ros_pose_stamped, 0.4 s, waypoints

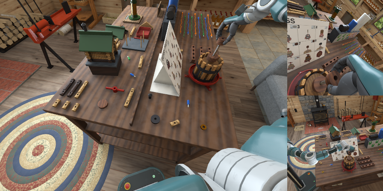R 574 -590 291, 0 0 -100, 100 -6 0, 32, tips 15 23 124, 24 69 126, 6 70 125, -10 43 56, -22 42 51. Base. Camera 122 -28 631, 55 -17 -82, -29 -96 0
pose: {position: {x: 0.5738, y: -0.5897, z: 0.2915}, orientation: {x: 0.727, y: 0.687, z: 0.001, w: 0.002}}
gripper: {position: 0.0318}
thumb: {thumb_x: 0.0151, thumb_y: 0.0228, thumb_z: 0.1243}
index: {index_x: 0.0241, index_y: 0.0687, index_z: 0.1255}
middle: {middle_x: 0.0060, middle_y: 0.0704, middle_z: 0.1246}
ring: {ring_x: -0.0101, ring_y: 0.0427, ring_z: 0.0559}
little: {little_x: -0.0221, little_y: 0.0417, little_z: 0.0507}
base: {forward: 0.0000, left: 0.0000, turn_left: 0.000}

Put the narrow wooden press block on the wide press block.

pose: {position: {x: 0.5739, y: -0.5898, z: 0.2856}, orientation: {x: 0.727, y: 0.687, z: 0.010, w: -0.009}}
gripper: {position: 0.0170}
thumb: {thumb_x: 0.0172, thumb_y: 0.0422, thumb_z: 0.1192}
index: {index_x: 0.0221, index_y: 0.0583, index_z: 0.1224}
middle: {middle_x: 0.0059, middle_y: 0.0606, middle_z: 0.1209}
ring: {ring_x: -0.0106, ring_y: 0.0422, ring_z: 0.0565}
little: {little_x: -0.0218, little_y: 0.0417, little_z: 0.0506}
base: {forward: 0.0001, left: 0.0001, turn_left: 0.000}
